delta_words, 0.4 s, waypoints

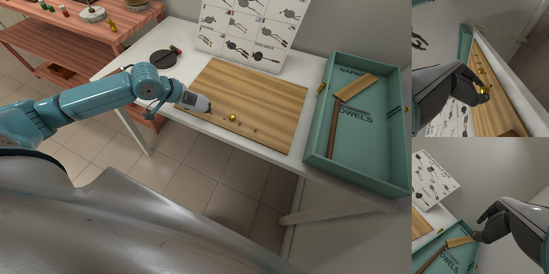R 457 223 312, 12 87 49, 20 -50 84, 12, tips 15 28 124, 15 67 126, 6 44 74. L -12 455 386, 19 82 54, -95 0 32, 9, tips 15 -29 124, 16 -62 125, 6 -45 63. Base. Head 26 59. Camera 514, 0 86 51, 100 0 0

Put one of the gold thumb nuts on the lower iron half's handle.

R right 1 down 1 away 1 tipaway 0 open 1t500500501i501500500m500500500 L down 1 away 1 tipaway 0 close 9t501492498i501507498m500500500 B563500499
